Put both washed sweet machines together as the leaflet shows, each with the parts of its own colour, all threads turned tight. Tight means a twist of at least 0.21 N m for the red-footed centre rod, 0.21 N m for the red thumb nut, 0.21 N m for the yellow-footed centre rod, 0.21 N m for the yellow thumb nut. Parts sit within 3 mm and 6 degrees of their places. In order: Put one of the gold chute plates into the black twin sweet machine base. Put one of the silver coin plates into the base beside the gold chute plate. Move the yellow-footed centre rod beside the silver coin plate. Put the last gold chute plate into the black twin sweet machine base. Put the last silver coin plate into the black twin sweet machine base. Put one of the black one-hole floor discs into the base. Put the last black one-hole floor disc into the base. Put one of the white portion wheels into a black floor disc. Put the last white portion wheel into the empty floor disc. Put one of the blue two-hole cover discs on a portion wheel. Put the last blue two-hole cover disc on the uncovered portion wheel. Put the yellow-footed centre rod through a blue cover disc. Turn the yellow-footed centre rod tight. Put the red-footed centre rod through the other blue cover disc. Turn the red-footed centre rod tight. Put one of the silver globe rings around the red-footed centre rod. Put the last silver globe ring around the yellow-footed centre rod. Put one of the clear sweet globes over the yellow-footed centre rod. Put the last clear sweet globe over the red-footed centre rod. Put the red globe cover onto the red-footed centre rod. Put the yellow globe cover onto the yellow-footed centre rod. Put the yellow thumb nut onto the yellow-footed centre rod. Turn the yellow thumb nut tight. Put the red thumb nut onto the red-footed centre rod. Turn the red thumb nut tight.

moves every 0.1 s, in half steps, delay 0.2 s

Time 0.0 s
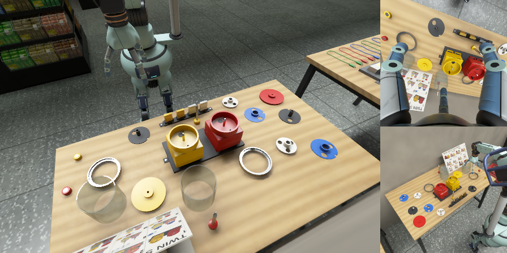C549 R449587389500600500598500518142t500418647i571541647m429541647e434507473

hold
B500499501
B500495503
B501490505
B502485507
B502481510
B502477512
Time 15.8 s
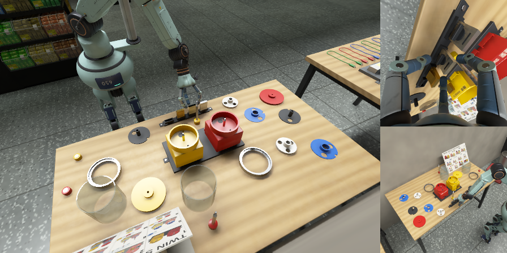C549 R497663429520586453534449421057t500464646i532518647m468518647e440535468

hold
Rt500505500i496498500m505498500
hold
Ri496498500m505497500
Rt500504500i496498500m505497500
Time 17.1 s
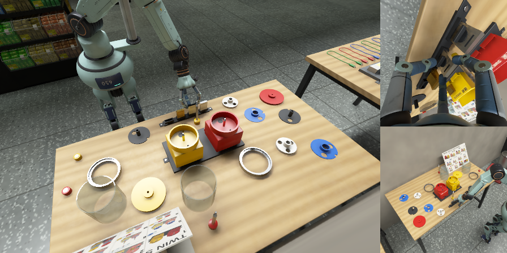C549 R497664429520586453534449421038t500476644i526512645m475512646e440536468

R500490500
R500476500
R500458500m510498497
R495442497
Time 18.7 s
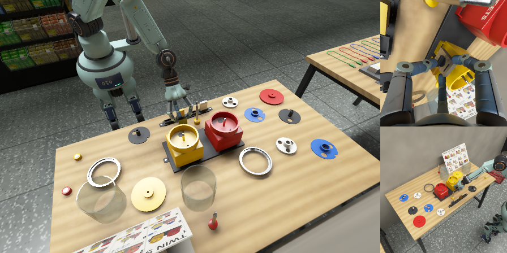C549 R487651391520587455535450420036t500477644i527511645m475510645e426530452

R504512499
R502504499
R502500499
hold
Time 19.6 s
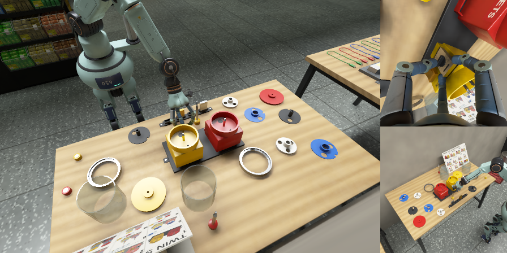C549 R489656387521587454534450421036t500477644i527511645m475510645e429537448

R499506490
R498504494
R499508498
R500514500
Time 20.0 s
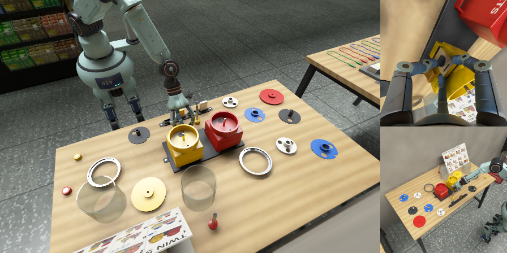C549 R489657386520586454535449421036t500477644i527511645m475510645e429538448

R500518500
R500518500
R500516500
R500514500
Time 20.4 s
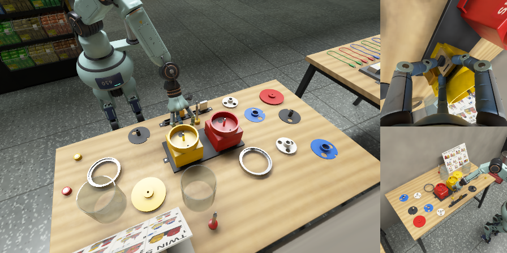C549 R489660385520586454535449421036t500477644i527511645m475510645e430540447

R500508500
hold
hold
R500502500t500499501i492499498m508499498
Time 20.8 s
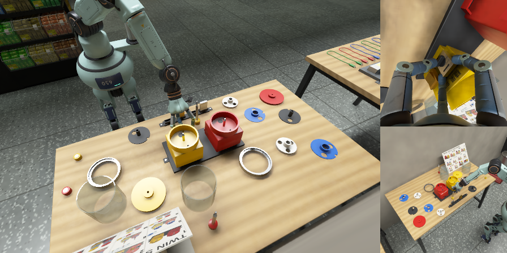C549 R489663385520586454535449421036t500477644i527511645m475510645e431542446

R501504502t500494502i497502500m502502500
Rt500489502i503505501m496506501
Rt500488502i505506501m494507501
Ri505507501m494507501
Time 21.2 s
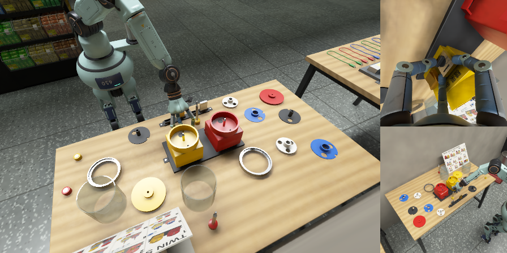C549 R489663386520586453535449421038t500476645i527511645m475510645e431542446

R499500498i504507501m494507501
Ri504507501m495508501
Rm495508501
Ri503507501
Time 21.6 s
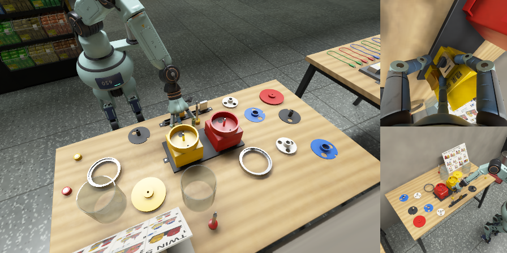C549 R488664386520586454535449421052t500464647i530515646m470514646e431542446

Ri503507502m495508502
Rm495509502
Ri503507502m495509502
R502498493m495509501
R502488493i503508501m496510501
R502474493
R503456495m496511501
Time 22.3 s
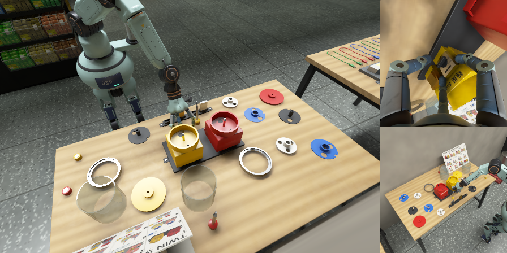C549 R488663386520586454535450421055t500464647i531516647m469516646e431542446

R506442498500500500500i501509501
R511432503505500503500
R516430512510500505500t500505500i496500500m503504501
R522436525517498508500i496494499m505501500
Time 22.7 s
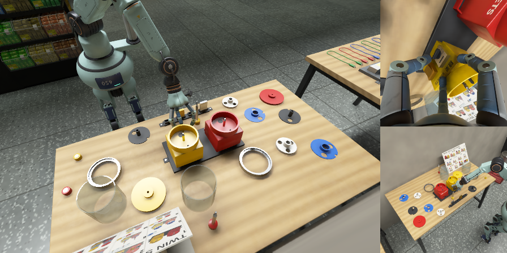C549 R489653387520587454534450420060t500464647i533522648m466517646e428536448

R529440535524500510500t500510500i491490499m511494500
R542448552535500515500t500510500i490491499m510492499
R553456568543500519500t500505500i490493500m510492500
R553472568542500517500t500504500i496497500m505497500
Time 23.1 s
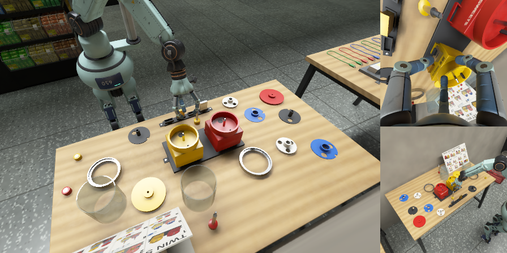C549 R493640393514593467537464414045t500472647i527517647m473517647e426530452

R546486560537500514500t500501500m502499500
R530504539526498511500t500505499i496497498m504498498
R514514519514498506500t500501500i499499500m501499500
R504512507t500503499i495497498m505497498
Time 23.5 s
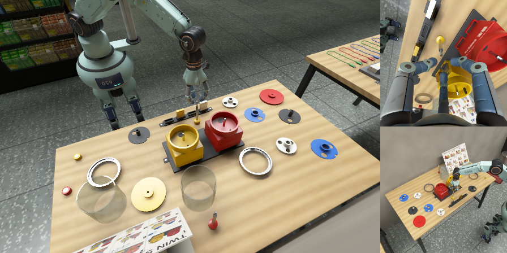C549 R503635408502600495539494408031t500477647i521512647m479512647e433538453

R501506502t500499501i500500501m500500501
hold
hold
hold
hold
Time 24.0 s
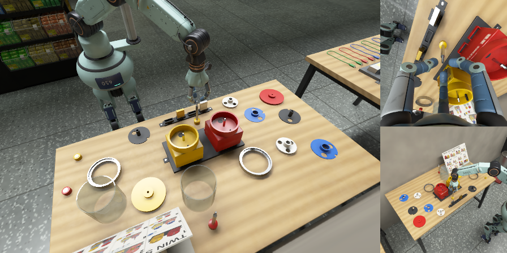C549 R504637409500600499540499408028t500478647i519511647m481511647e435542452

R500506500
R499516502502502499500
R499532502
R499546502
R500556500
R500560500
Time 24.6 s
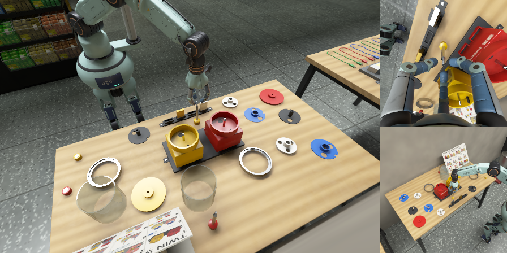C549 R504639410501600500539499408028t500478647i519511647m481511647e436544452

R500558500
R500546500
R500530500
R500520500
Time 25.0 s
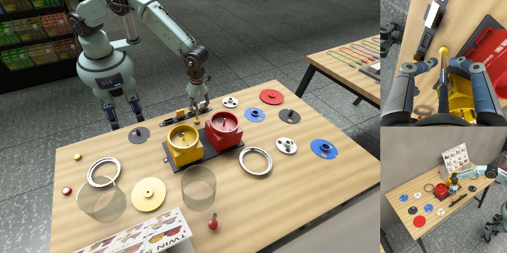C549 R504653410500600500539500408028t500478647i519511647m481511647e439550450

R500510500
hold
hold
Rt500506500i495497500m505497500
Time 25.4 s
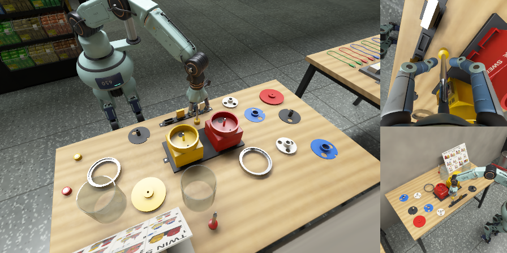C549 R504658410501600500539499408028t500478647i519511647m481511647e439553450

hold
Rt500506500i495497500m505497500
Rt500506500i495497500m505497500
Rt500506500i495497500m505497500
Rt500506499i495497499m505497499
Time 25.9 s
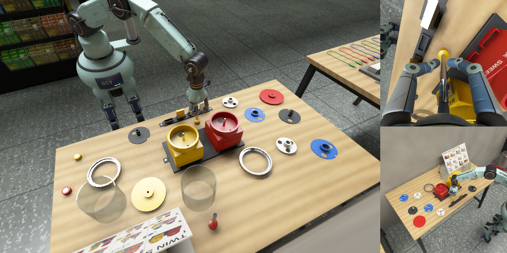C549 R504658410501600500539499408017t500484647i515508647m485509647e439553450

Ri494497499m505497499
Rt500507496i491495495m508495495
Rt500518489i478487484m522487484
Rt500528481i468481471m533481471
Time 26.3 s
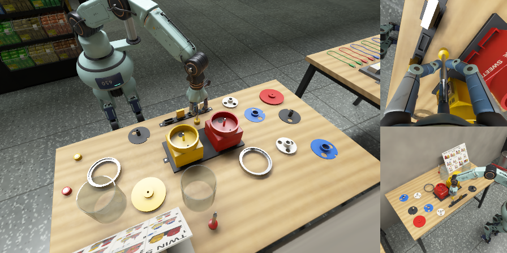C549 R504658410501600500539499408009t500488647i511506647m489507647e439553450

Rt500529480i466480468m535480468
hold
hold
R500488500
R495478497
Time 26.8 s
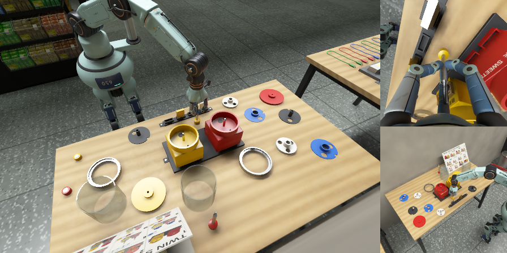C549 R504658410501600500539499408005t500490646i509505646m491506646e439553450

R476474490
R455476480
R435484471
R424494468
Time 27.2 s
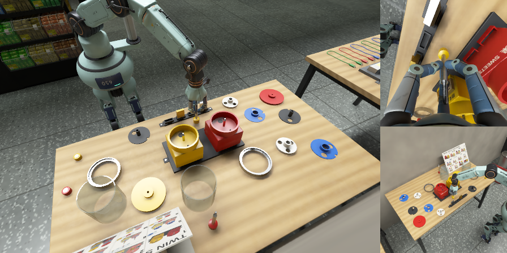C549 R503655409501600499539499408005t500490646i509505646m491506646e438549449

R427502469
R438508474
R462514484
R486516494
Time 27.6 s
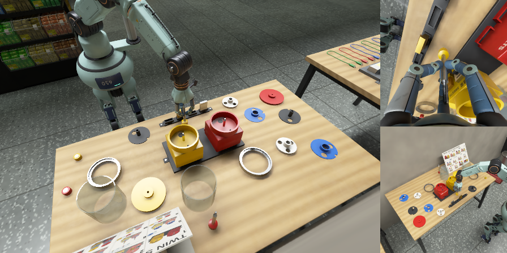C549 R487653402501600500539499408005t500490646i509505646m491506646e430541446

R498512499
hold
R500500500
hold
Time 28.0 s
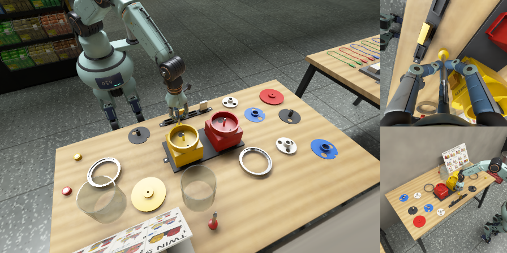C549 R482656400501600500539499408005t500490646i509505646m491506646e428541444

hold
R500506500
R498510501
R498512501
R501510502499500498500t500522487i473484478m527484479
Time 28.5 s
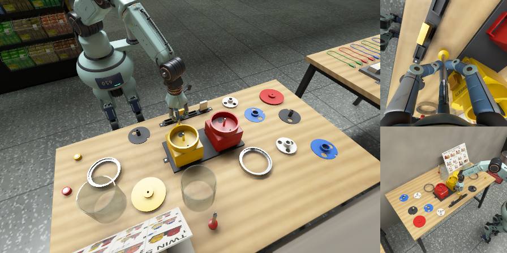C549 R482657400501600500539499408005t500490646i509505646m491506646e428541444

R501506502t500508496i490494494m510494494
Rt500499500i501500500m499500500
Rt500497500i503502500m498502500
Rt500495500i504502500m496502500
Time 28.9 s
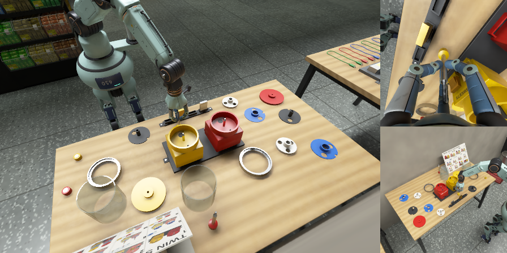C549 R482659400501600499539499408006t500490646i510506647m490506646e428542444

Rt500483500i514508500m486508500
Rt500481500i516509500m482510500
Rt500486500i512507500m488507500
Rt500495500
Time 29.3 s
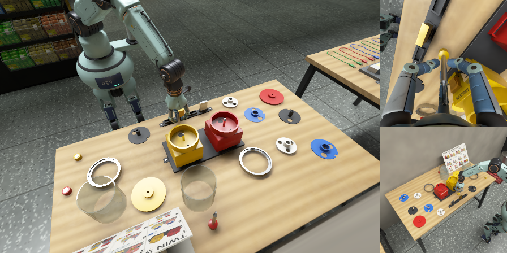C549 R482659400501600499539499408027t500478647i518510647m482511647e428542443

hold
hold
hold
R500490500
R500478500
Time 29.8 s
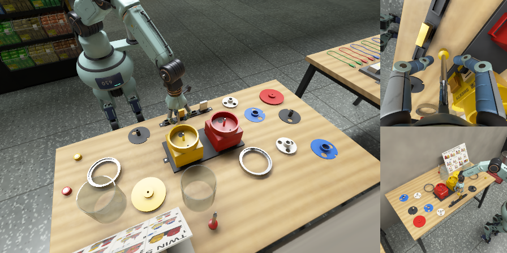C549 R482659400501600499539499408046t500469647i527515647m473516647e428542443

R500464500
R500454500
R500434500
R498422507496500499500
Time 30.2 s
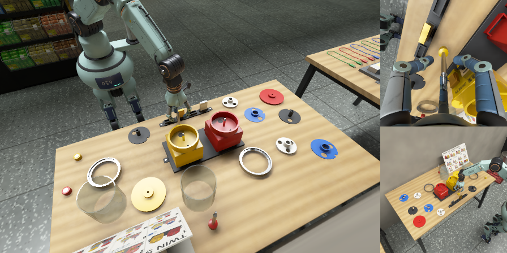C549 R482653400502600499539499408046t500469647i527515647m473516647e427539444

R493440533479500493500
R488466560463502488500
R490488565463500486500
R495502556469500488500t500494500i505503500m495503500
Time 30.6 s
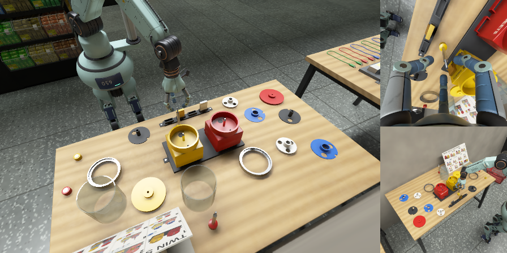C549 R481640404505599489539487409046t500469647i527516647m473516647e422528451

R500512542476500490500
R501516533481500493500m496502500
R500520527484500494500t500499500
R501524525486500494500
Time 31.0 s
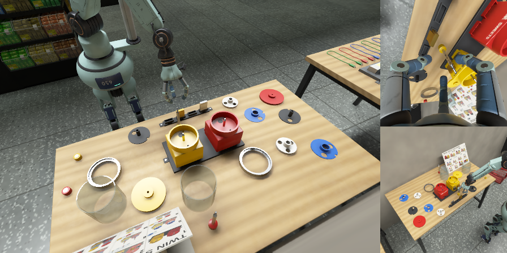C549 R480640415514593467537464414055t500464647i531518647m469518647e419518462

R502530520486500496500
R501538518488500495500
R503548516490500495500
R502554514493500496500
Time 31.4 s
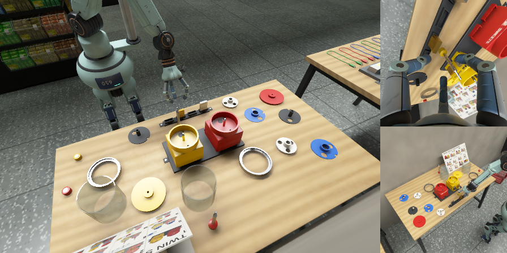C549 R481646420517589457535454419057t500464647i532518647m468518647e423519465

R502544506
R501528502
R500512500
R500506500
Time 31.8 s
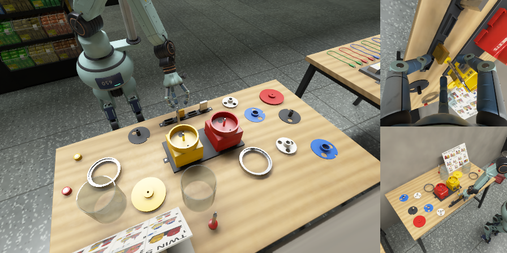C549 R481656422520587454534450421057t500464647i532518647m468518647e429525464

R499502498
hold
hold
hold
R500506500
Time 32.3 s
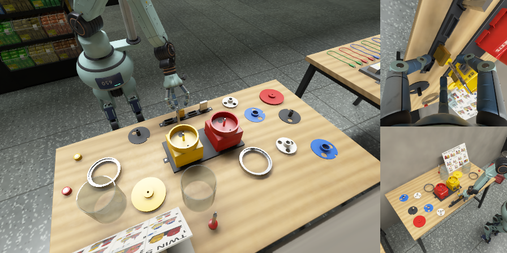C549 R481657422520587454534450421057t500464647i532518647m468518647e430526464

R500516500
R502530499
R502536499
R500530500
R498522501
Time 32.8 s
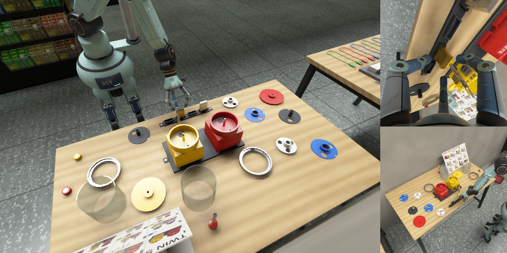C549 R481661422520587454534450420057t500464647i532518647m468518647e432529463

R500512500
hold
hold
Rt500505500i495497500m504498500
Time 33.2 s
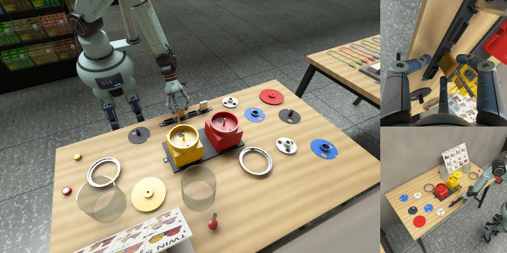C549 R481666422520587454534450420057t500464647i532518647m468518647e435533462

hold
Rt500505500m504498500
Rt500505500i495497500m504498500
Rt500502499i498499499m502499499
Rt500504498i494497498m506497498
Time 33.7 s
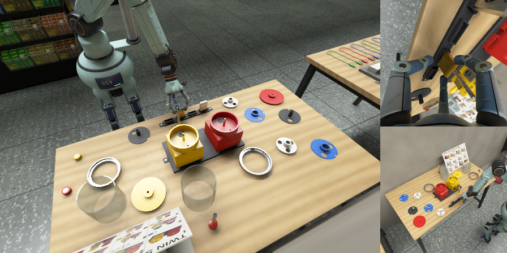C549 R481666422520587454534450421048t500469647i528516647m472516647e435533462

Rt500506497i490495496m510495496
Rt500507498i489494496m511494496
Rm510495497
hold
